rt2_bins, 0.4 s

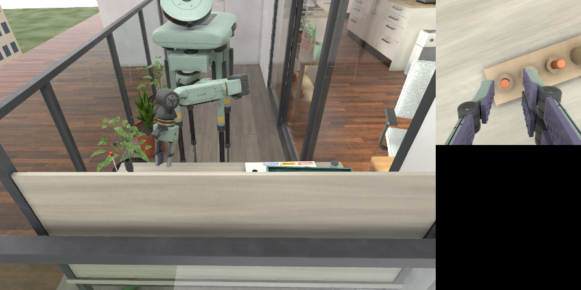R 768 49 123, 33 -7 -94, -17 -99 1, 30. Base. Camera 1531 439 807, -78 -18 -59, -20 98 -3

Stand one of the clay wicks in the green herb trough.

0 129 130 112 130 127 128 191 128 128 128
